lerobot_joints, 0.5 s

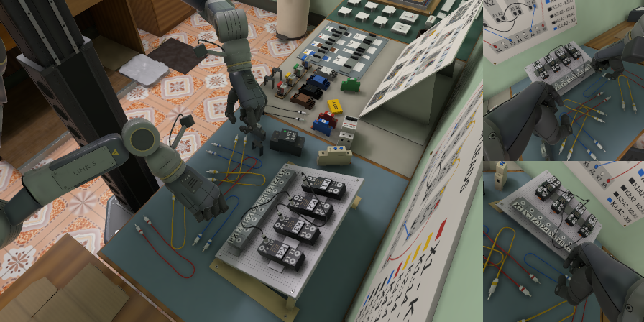R joints 45 50 -102 109 15 -76 66, 450 -84 66, 0 0 -100, 100 8 0, 7, tips 18 31 106, 18 62 108, 6 44 74, -10 40 66, -22 40 59. L joints 79 43 -98 122 45 -66 31, 398 111 131, -9 -35 -93, -97 26 0, 9, tips 17 -30 106, 17 -65 108, 6 -43 74, -10 -40 66, -21 -39 60. Torso joints 613. Base. Camera 746 -315 734, -37 46 -80, 82 58 -5
{"right_j1.pos": 44.9, "right_j2.pos": 50.2, "right_j3.pos": -101.7, "right_j4.pos": 108.7, "right_j5.pos": 15.4, "right_j6.pos": -76.5, "right_j7.pos": 65.5, "right_grip.pos": 7, "right_thumb_x.pos": 17.7, "right_thumb_y.pos": 31.1, "right_thumb_z.pos": 106.1, "right_index_x.pos": 17.8, "right_index_y.pos": 62.4, "right_index_z.pos": 108.1, "right_middle_x.pos": 6.3, "right_middle_y.pos": 43.7, "right_middle_z.pos": 73.9, "right_ring_x.pos": -9.8, "right_ring_y.pos": 40.3, "right_ring_z.pos": 66.1, "right_little_x.pos": -21.6, "right_little_y.pos": 39.5, "right_little_z.pos": 59.3, "left_j1.pos": 78.7, "left_j2.pos": 42.8, "left_j3.pos": -98.3, "left_j4.pos": 122.1, "left_j5.pos": 45.5, "left_j6.pos": -65.7, "left_j7.pos": 31.4, "left_grip.pos": 10, "left_thumb_x.pos": 17.4, "left_thumb_y.pos": -29.8, "left_thumb_z.pos": 106.5, "left_index_x.pos": 17.4, "left_index_y.pos": -64.6, "left_index_z.pos": 108.2, "left_middle_x.pos": 6.2, "left_middle_y.pos": -43.2, "left_middle_z.pos": 74.0, "left_ring_x.pos": -9.7, "left_ring_y.pos": -40.1, "left_ring_z.pos": 66.0, "left_little_x.pos": -21.0, "left_little_y.pos": -38.7, "left_little_z.pos": 60.0, "t1.pos": 613.4, "forward.pos": 0.0, "left.pos": 0.0, "turn_left.pos": 0.0}

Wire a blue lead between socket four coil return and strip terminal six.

{"right_j1.pos": 47.1, "right_j2.pos": 46.2, "right_j3.pos": -106.8, "right_j4.pos": 103.4, "right_j5.pos": 9.9, "right_j6.pos": -70.2, "right_j7.pos": 66.6, "right_grip.pos": 7, "right_thumb_x.pos": 17.7, "right_thumb_y.pos": 30.9, "right_thumb_z.pos": 106.2, "right_index_x.pos": 18.4, "right_index_y.pos": 62.3, "right_index_z.pos": 107.3, "right_middle_x.pos": 6.3, "right_middle_y.pos": 43.5, "right_middle_z.pos": 73.8, "right_ring_x.pos": -9.9, "right_ring_y.pos": 40.4, "right_ring_z.pos": 65.8, "right_little_x.pos": -21.4, "right_little_y.pos": 39.5, "right_little_z.pos": 59.3, "left_j1.pos": 78.7, "left_j2.pos": 42.8, "left_j3.pos": -98.3, "left_j4.pos": 122.1, "left_j5.pos": 45.4, "left_j6.pos": -65.7, "left_j7.pos": 31.4, "left_grip.pos": 10, "left_thumb_x.pos": 17.5, "left_thumb_y.pos": -30.2, "left_thumb_z.pos": 107.0, "left_index_x.pos": 17.3, "left_index_y.pos": -65.0, "left_index_z.pos": 107.8, "left_middle_x.pos": 6.2, "left_middle_y.pos": -43.3, "left_middle_z.pos": 74.3, "left_ring_x.pos": -9.8, "left_ring_y.pos": -40.2, "left_ring_z.pos": 65.9, "left_little_x.pos": -20.7, "left_little_y.pos": -38.6, "left_little_z.pos": 60.0, "t1.pos": 613.4, "forward.pos": -0.1, "left.pos": 0.0, "turn_left.pos": 0.0}
